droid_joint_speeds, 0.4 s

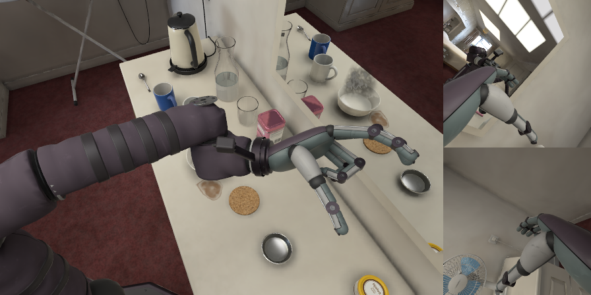R joints 16 19 -19 112 117 60 -53, 632 -289 172, 58 81 9, 81 -57 -12, 114, tips 15 -24 137, 21 109 141, 4 109 141, -13 110 136, -28 111 118. L joints 54 -23 1 107 107 51 -40, 466 474 475, 88 -48 6, -43 -84 -34, 113, tips 15 23 138, 24 -105 141, 6 -106 141, -9 -32 71, -22 -32 63. Torso joints 336. Camera 353 266 796, -25 52 -82, 93 37 -5

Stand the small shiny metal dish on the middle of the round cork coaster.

[0.00, 0.00, 0.00, 0.00, 0.00, 0.00, 0.00, 0.00, 0.000, 0.000, 0.000, 0.000, 0.000, 0.000, 0.000, 0.000, 0.000, 0.000, 0.000, 0.000, 0.000, 0.000, 0.000, 0.11, -0.23, 0.02, 0.37, -0.03, -0.44, 0.08, 0.31, 0.000, -0.016, 0.001, 0.000, 0.031, 0.000, 0.000, 0.031, 0.000, 0.000, 0.000, 0.000, 0.000, 0.000, 0.000, 0.000]
